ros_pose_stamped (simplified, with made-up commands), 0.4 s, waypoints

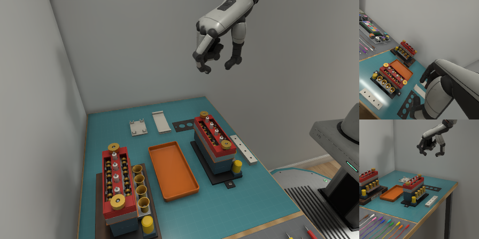R 649 -60 232, 1 0 -100, 95 31 1, 30, tips 23 31 156, 23 102 158, 9 62 105, -14 58 94, -31 55 84. Base. Camera 845 468 462, -13 -80 -59, -99 16 1
pose: {position: {x: 0.6493, y: -0.0596, z: 0.2317}, orientation: {x: 0.588, y: 0.809, z: 0.003, w: 0.005}}
gripper: {position: 0.0299}
thumb: {thumb_x: 0.0228, thumb_y: 0.0308, thumb_z: 0.1560}
index: {index_x: 0.0228, index_y: 0.1021, index_z: 0.1585}
middle: {middle_x: 0.0086, middle_y: 0.0618, middle_z: 0.1050}
ring: {ring_x: -0.0139, ring_y: 0.0576, ring_z: 0.0936}
little: {little_x: -0.0305, little_y: 0.0553, little_z: 0.0842}
base: {forward: 0.0000, left: 0.0000, turn_left: 0.000}

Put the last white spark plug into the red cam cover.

pose: {position: {x: 0.6445, y: -0.0674, z: 0.2306}, orientation: {x: 0.588, y: 0.809, z: -0.001, w: 0.001}}
gripper: {position: 0.0303}
thumb: {thumb_x: 0.0228, thumb_y: 0.0307, thumb_z: 0.1559}
middle: {middle_x: 0.0085, middle_y: 0.0619, middle_z: 0.1047}
ring: {ring_x: -0.0142, ring_y: 0.0575, ring_z: 0.0934}
little: {little_x: -0.0302, little_y: 0.0553, little_z: 0.0843}
